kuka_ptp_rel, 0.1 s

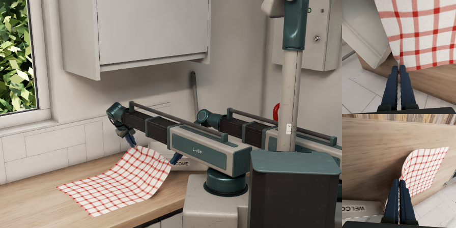R joints -45 80 109 32 -71 1, 437 389 1034, -12 58 -80, -59 61 53, 2. L joints 45 127 156 31 -77 -1, 655 610 1026, 52 -20 -83, -60 61 -52, 5. Torso joints 737. Camera -1239 206 1742, 95 11 -28, 11 -99 0

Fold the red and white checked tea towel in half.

R: PTP_REL {A1 2.40, A2 1.6, A3 1.5, A4 3.81, A5 -1.87, A6 -1.72}
R: GRIP(0.0)
L: PTP_REL {A1 -0.05, A2 -0.3, A3 -0.4, A4 3.55, A5 0.06, A6 0.05}
L: GRIP(0.0)
